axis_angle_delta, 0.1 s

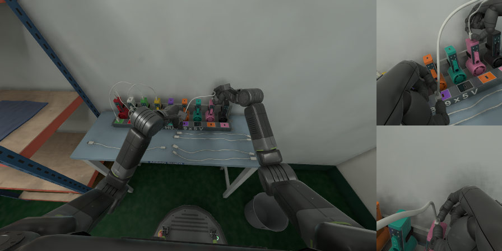R 644 -96 155, 21 54 -82, 97 0 25, 1, tips 18 35 107, 19 57 108, 6 45 62, -10 44 55, -22 42 50. L 472 52 158, 19 -37 -91, -98 0 -21, 4, tips 18 -34 106, 18 -60 108, 6 -45 62, -10 -42 56, -22 -42 51. Base. Camera 92 4 580, 65 4 -76, 5 -100 0

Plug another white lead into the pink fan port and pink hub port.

right position: -0.3 0.0 -0.2; rotation: -0.07 1.00 -0.06 0.6; gripper: 0.0; thumb: 0.1 0.9 -0.4; index: 0.1 -0.9 -0.5; middle: 0.0 0.0 0.0; ring: 0.0 0.0 0.0; little: 0.0 0.0 0.0
left position: 0.0 0.0 0.0; gripper: 0.0; thumb: 0.1 -0.7 -0.3; index: 0.2 0.9 -0.5; middle: 0.0 0.0 0.0; ring: 0.0 0.0 0.0; little: 0.0 0.0 0.0
base: 0.0 0.0 0.0
